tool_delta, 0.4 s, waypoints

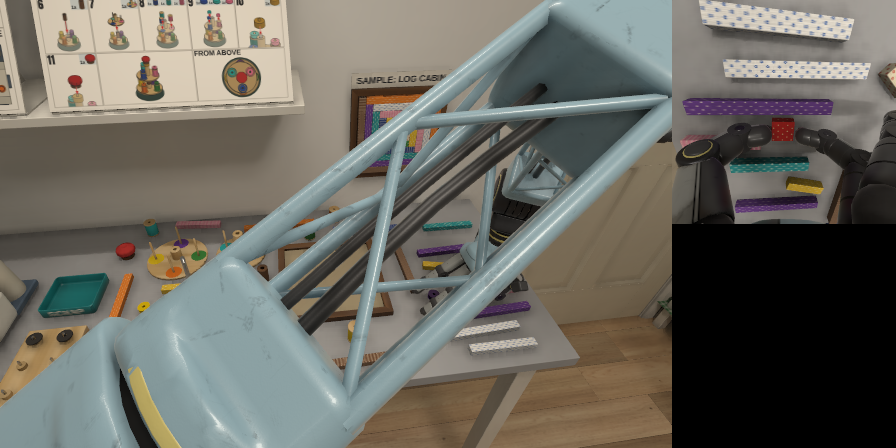R 310 664 559, -6 100 -1, -99 -6 -15, 28, tips 0 -27 158, 30 125 157, 0 24 160, -30 125 157. Camera 679, 0 63 78, 100 -1 0

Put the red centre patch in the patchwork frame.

R500501501500500500498t500499501i500500500m500498500r500500500
